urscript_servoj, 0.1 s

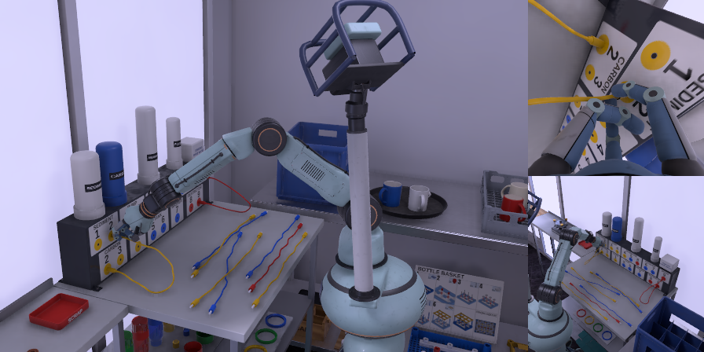R joints -28 39 80 -62 25 77, 686 269 141, 71 0 -71, 71 0 71, 16, tips 0 28 101, 9 -4 139, -10 -3 140. Torso joints 286. Base. Camera -283 1545 889, 33 -88 -33, -93 -36 2
servoj([-0.4801, 0.6777, 1.4004, -1.0799, 0.4307, 1.3497])
rq_move(226)
set_thumb([0.000, 0.028, 0.101])
set_index([0.009, -0.004, 0.139])
set_middle([-0.010, -0.003, 0.140])
set_torso([0.286])
set_base([0.000, 0.000, 0.0000])

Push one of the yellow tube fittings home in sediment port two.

servoj([-0.4796, 0.6759, 1.4016, -1.0792, 0.4308, 1.3483])
rq_move(210)
set_thumb([0.000, 0.029, 0.102])
set_index([0.017, 0.000, 0.138])
set_middle([-0.018, 0.001, 0.139])
set_base([0.000, 0.000, -0.0002])
